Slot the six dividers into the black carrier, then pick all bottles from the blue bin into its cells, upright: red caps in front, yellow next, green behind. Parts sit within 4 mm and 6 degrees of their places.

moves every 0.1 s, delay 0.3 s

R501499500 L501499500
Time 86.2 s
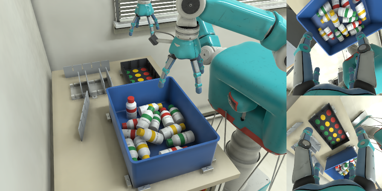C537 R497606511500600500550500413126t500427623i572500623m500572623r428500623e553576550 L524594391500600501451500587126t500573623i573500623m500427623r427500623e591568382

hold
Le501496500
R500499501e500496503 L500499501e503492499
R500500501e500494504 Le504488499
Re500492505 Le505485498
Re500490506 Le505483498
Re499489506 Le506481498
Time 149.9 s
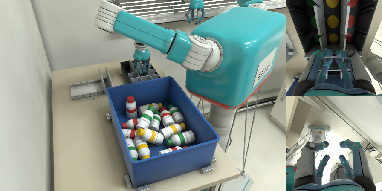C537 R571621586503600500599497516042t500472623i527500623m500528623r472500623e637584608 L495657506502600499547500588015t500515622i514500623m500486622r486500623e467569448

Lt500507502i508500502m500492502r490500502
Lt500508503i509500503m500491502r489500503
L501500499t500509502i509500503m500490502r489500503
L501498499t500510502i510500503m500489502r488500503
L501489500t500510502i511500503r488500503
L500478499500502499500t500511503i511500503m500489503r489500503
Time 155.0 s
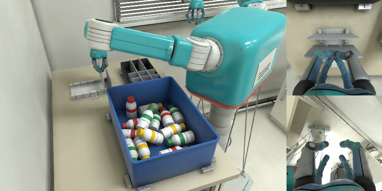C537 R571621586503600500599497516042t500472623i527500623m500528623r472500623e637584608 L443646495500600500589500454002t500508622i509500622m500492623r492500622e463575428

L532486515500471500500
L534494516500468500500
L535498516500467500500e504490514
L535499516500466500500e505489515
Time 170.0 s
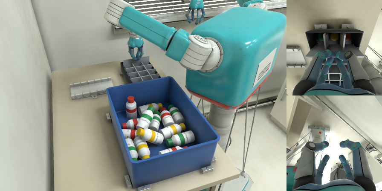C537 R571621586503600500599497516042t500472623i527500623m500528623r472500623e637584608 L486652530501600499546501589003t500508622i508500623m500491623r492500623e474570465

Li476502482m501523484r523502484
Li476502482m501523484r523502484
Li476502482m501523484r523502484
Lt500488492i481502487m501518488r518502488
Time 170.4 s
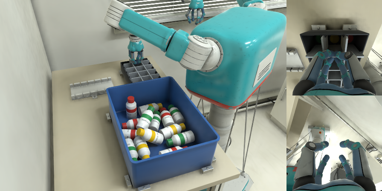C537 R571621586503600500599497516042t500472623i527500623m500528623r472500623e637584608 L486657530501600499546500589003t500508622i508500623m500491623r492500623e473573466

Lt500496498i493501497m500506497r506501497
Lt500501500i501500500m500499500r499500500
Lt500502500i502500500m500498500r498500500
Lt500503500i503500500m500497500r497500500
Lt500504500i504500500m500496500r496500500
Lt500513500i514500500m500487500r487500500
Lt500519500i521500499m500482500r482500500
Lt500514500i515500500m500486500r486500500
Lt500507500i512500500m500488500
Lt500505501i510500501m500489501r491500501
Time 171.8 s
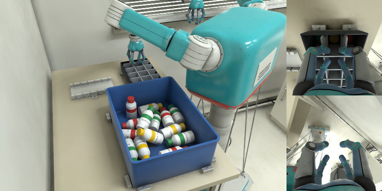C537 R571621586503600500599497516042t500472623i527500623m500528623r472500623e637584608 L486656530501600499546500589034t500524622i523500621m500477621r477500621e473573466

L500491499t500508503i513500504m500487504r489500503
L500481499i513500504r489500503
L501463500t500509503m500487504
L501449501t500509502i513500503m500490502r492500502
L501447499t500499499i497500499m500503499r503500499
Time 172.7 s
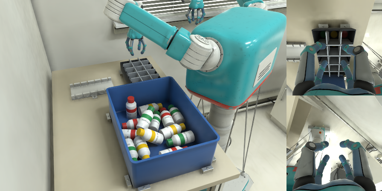C537 R571621586503600500599497516042t500472623i527500623m500528623r472500623e637584608 L486637530501600499546500589055t500533625i537500625m500464625r466500625e475564462

hold
L501499499i499500500
hold
hold
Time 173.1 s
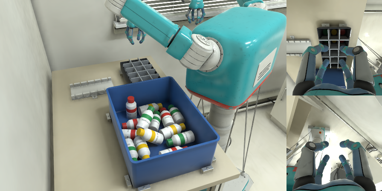C537 R571621586503600500599497516042t500472623i527500623m500528623r472500623e637584608 L486625530501600499546500589043t500528623i529500623m500472623r472500623e477558460

B495500502
B487500504
B479500506
B470500507
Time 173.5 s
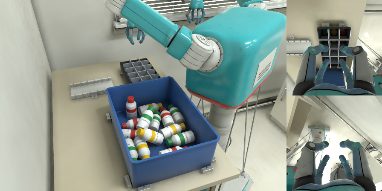C537 R571622586503600500599497516042t500472623i527500623m500528623r472500623e637584608 L486625530501600499546501589043t500528623i528500623m500472623r472500623e477558460

B461500509
B454500512
B448500514
B441500517
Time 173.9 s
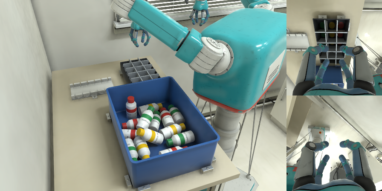C537 R577622579503600500598497518042t500472623i527500623m500528623r472500623e642584603 L493626521501600499544501590043t500528623i528500623m500472623r472500623e484558452

B436501519
B433501520
L501498499 B431501523
B429501526
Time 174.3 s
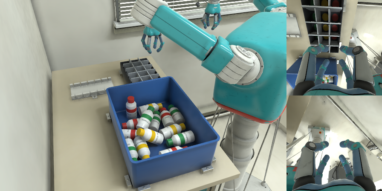C537 R591622563503600500598497521042t500472623i527500623m500528623r472500623e654584590 L510626502501600499541501591043t500528623i528500623m500472623r472500623e501558434

B430501527
B432500529
B435500530
R499499500 B438500529
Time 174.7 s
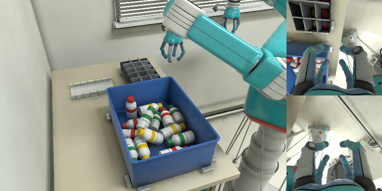C537 R611621543503600500597497525042t500472623i527500623m500528623r472500623e672584573 L531625480501600499538501593043t500528623i528500623m500472623r472500623e525558412

B444500529
B450500529
B457500528
B465500527
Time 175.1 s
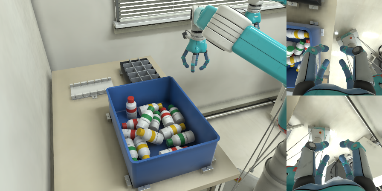C537 R629621526503600500596497529042t500472623i527500623m500528623r472500623e690584558 L552625459501600499534501594043t500528623i528500623m500472623r472500623e549558391

B473500525
B482501523
B491501519
B499502517
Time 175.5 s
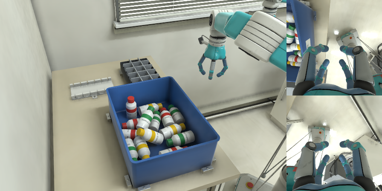C537 R640621516503600500595497531042t500472623i527500623m500528623r472500623e701584548 L565625447501600499531500595043t500528623i528500623m500472623r472500623e565558377

R500500501 B503502518
B506503520
R501498499 B508504525
B511505530
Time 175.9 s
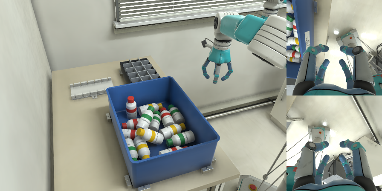C537 R638621512503600500593497536042t500472623i527500623m500528623r472500623e699584547 L566625440501600499527501596043t500528623i528500623m500472623r472500623e571558370

B513506536
B516507542
L500499499 B518509547
R499499499 B519511548
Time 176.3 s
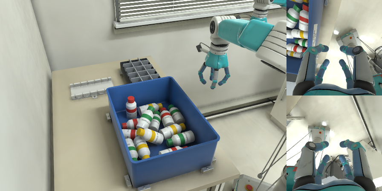C537 R624621510503600501589497546042t500472623i527500623m500528623r472500623e683584550 L560625430501600499516501599043t500528623i528500623m500472623r472500623e572558362

B520513550
B521515553
B523518555
R500499499 L500499499 B523520558
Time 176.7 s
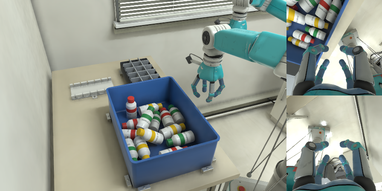C537 R597621501503600501578497562042t500472623i527500623m500528623r472500623e649584552 L551626410501600499497501600043t500528623i528500623m500472623r472500623e576558347

B523522561
B523525560
B522528558
B521530557
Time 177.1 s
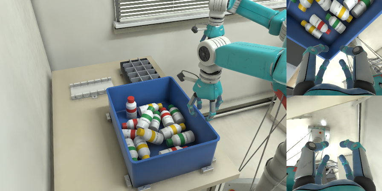C537 R568621485502600502562497579042t500472623i527500623m500528623r472500623e607584547 L544625386501600500474501596043t500528623i528500623m500472623r472500623e583558330

B521533554
B520535550
R500499499 B517537546
B516540540
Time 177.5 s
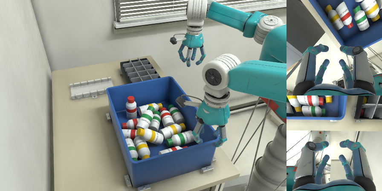C537 R542621462502600502541497591042t500472623i527500623m500528623r472500623e565584531 L542625360501600500452501588043t500528623i528500623m500472623r472500623e593558314

B514542532
B512544526
B512546519
R502498502 B511547511
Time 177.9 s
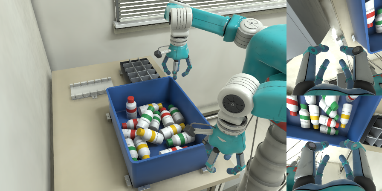C537 R525621438501600503523497597042t500472623i527500623m500528623r472500623e533584510 L545625338501600500436500577043t500528623i528500623m500472623r472500623e605558304

B509549503
B508550495
B507550493
hold
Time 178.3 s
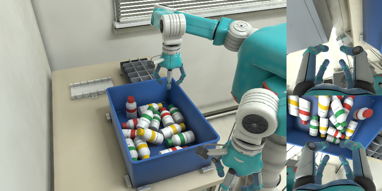C537 R518622425501600503512497599042t500472623i527500623m500528623r472500623e517584495 L549626327501600501428500569043t500528623i528500623m500472623r472500623e613558299

L500499500
hold
hold
hold
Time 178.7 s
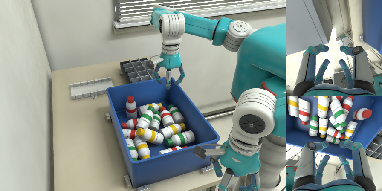C537 R518621426501600503514497599042t500472623i527500623m500528623r472500623e517584495 L547626328501600501429500570043t500528623i528500623m500472623r472500623e612558298

hold
hold
hold
hold
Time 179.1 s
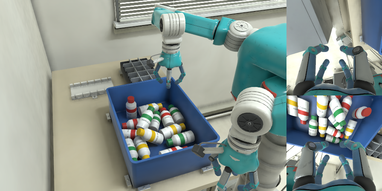C537 R518621427501600503514497599042t500472623i527500623m500528623r472500623e518584496 L547626329501600500429501570043t500528623i528500623m500472623r472500623e611558299

Rt500496500i497500500m500495501r503500500 B500500500
hold
Rt500497500i498500500m500490496
R500498504500501500500m500490496 L498499504500501500500
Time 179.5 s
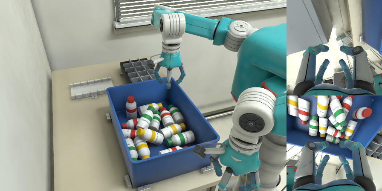C537 R519621426501600503514497599042t500472623i527500623m500528623r472500623e517584495 L547625329501600500429501570043t500528623i528500623m500472623r472500623e611558299

R499500505m500490496 L495500504
Rm500491495
R503498498m500491495 L504498499
R500499497m500491495 L503499498
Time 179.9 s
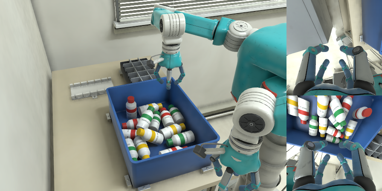C537 R518622427501600503514497599036t500469623i525500623m500518620r475500623e517584496 L547626329501600500429501570043t500528623i528500623m500472623r472500623e612558299

R499500498m500491494 L502499498
R500499499500499500500m500492494
R502498500m500492494
Rm500492494
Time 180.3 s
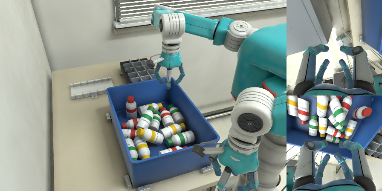C537 R518621426501600503514497599026t500469623i525500623m500508615r475500623e517584496 L547626329501600500429501570043t500528623i528500623m500472623r472500623e611558299

R499499501m500493493
R491502503m500493493
R482505506499501501500m500493493 L501499500500499500500
R474509509m500494493 L501499500
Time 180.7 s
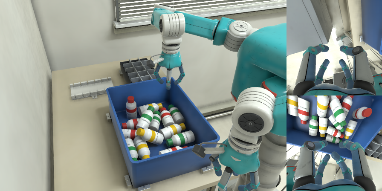C537 R518621426501600503513497599017t500469623i525500623m500499608r475500623e517584495 L547625328501600500429501570043t500528623i528500623m500472623r472500623e611558299

R468511511499501500500m500494492
R465512511499501500500m500494492
R464512512499501501500m500495492
R464511512499501501500m500495492
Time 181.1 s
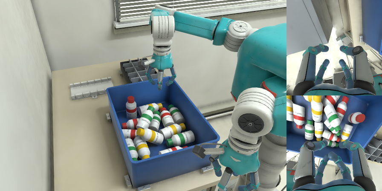C537 R509625429501600502514498599009t500469623i525500623m500491600r475500623e518586498 L547626328501600500428501570043t500528623i528500623m500472623r472500623e611558299

R466511511499502501500m500496492
R471510510m500496492
R476508508m500497493
R484504505m500498494
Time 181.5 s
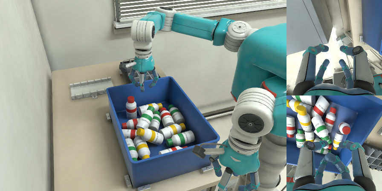C537 R494630434501600500516499599003t500469623i525500623m500485591r475500623e519589501 L547626328501600500428501570043t500528623i528500623m500472623r472500623e611558299

R492501503m500499495
R497500502m500500496
Rm500501497
hold
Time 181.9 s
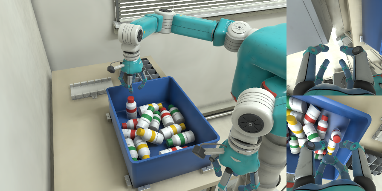C537 R484634437500600500517500599000t500469623i525500623m500482583r475500623e518591500 L547626328501600500428501570043t500528623i528500623m500472623r472500623e611558299

hold
hold
hold
hold
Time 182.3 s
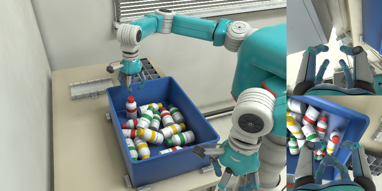C537 R484634437500600500517500599001t500469623i525500623m500483579r475500623e518591500 L547626328501600500428501570043t500528623i528500623m500472623r472500623e611558299

R501498501
hold
hold
hold
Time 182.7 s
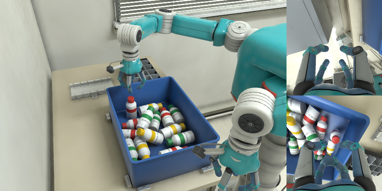C537 R484634437500600500517500599001t500469623i525500623m500483579r475500623e518591500 L547626328501600500428501570043t500528623i528500623m500472623r472500623e611558299

R499503501499499498500
R497509501499498495500
R494515501499496491500
R493519501499495490500
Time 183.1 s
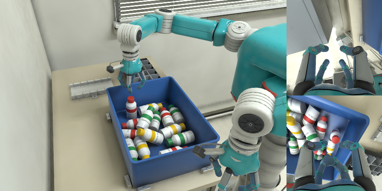C537 R484634437500600500517500599001t500469623i525500623m500483579r475500623e518591500 L547626328501600500428501570043t500528623i528500623m500472623r472500623e611558299

R496521501499496493500
R500520501499498496500 L501498501
R502516501
R502512500
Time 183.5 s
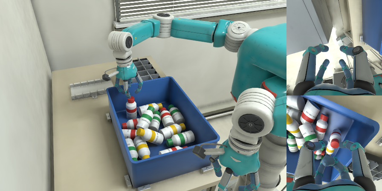C537 R481642438513599499511500599001t500469623i525500623m500483579r475500623e517594497 L547626328501600500428501570043t500528623i528500623m500472623r472500623e611558299

R502506500
hold
hold
Ri494500501r506500501
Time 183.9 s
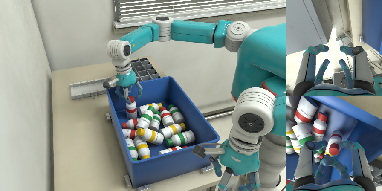C537 R482649438515599498510500599001t500469623i525500623m500483579r475500623e517598497 L547625328501600500428501570043t500528623i528500623m500472623r472500623e611558299

R501499500
Ri494500501r506500501
Ri494500501r506500501
Ri494500501r506500501
